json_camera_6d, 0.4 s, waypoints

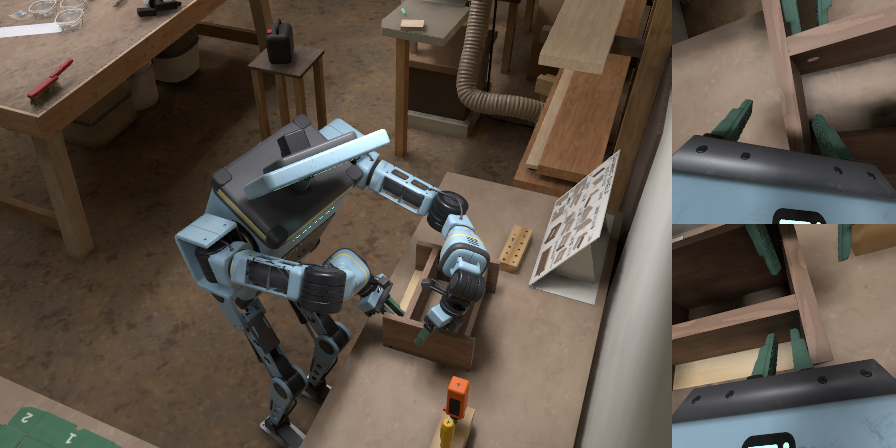R 175 259 1833, 69 68 25, -39 65 -66, 20. L 249 296 1754, -34 70 63, 71 -25 66, 84. Base. Camera 2312, -5 -73 -68
{"right": {"position": [0.175, 0.259, 1.833], "rotation": [0.604, -0.357, -0.713, -0.393, 0.645, -0.655], "gripper": 0.020}, "left": {"position": [0.249, 0.296, 1.754], "rotation": [-0.613, -0.675, 0.409, 0.711, -0.246, 0.659], "gripper": 0.084}, "base": [0.000, 0.000, 0.000]}

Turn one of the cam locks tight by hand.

{"right": {"position": [0.175, 0.257, 1.835], "rotation": [0.603, -0.355, -0.715, -0.394, 0.647, -0.653], "gripper": 0.020}, "left": {"position": [0.240, 0.291, 1.758], "rotation": [-0.606, -0.696, 0.385, 0.701, -0.238, 0.672], "gripper": 0.084}, "base": [0.000, 0.000, 0.000]}
